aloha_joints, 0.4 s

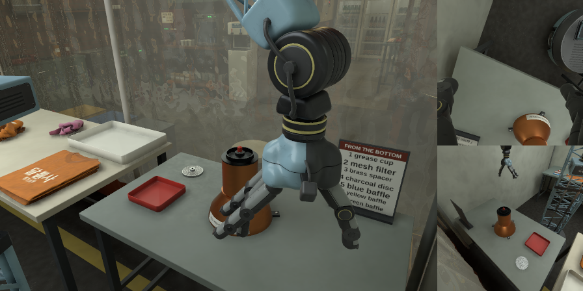R joints 74 52 -28 95 34 42 149, 18 -709 345, 0 0 -100, -3 100 0, 152, tips 0 -89 176, 30 120 161, 0 87 179, -30 120 161. Torso joints 788. Camera -402 -689 693, 88 22 -42, 22 -97 -3
[1.286, 0.911, -0.493, 1.662, 0.599, 0.724, 2.601, 1.00, 0.000, -0.089, 0.176, 0.030, 0.120, 0.161, 0.000, 0.087, 0.179, -0.030, 0.120, 0.161, 0.788]

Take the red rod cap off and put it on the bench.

[1.264, 0.863, -0.397, 1.722, 0.501, 0.660, 2.295, 0.81, 0.000, -0.075, 0.175, 0.030, 0.125, 0.157, 0.000, 0.070, 0.178, -0.030, 0.125, 0.157, 0.788]
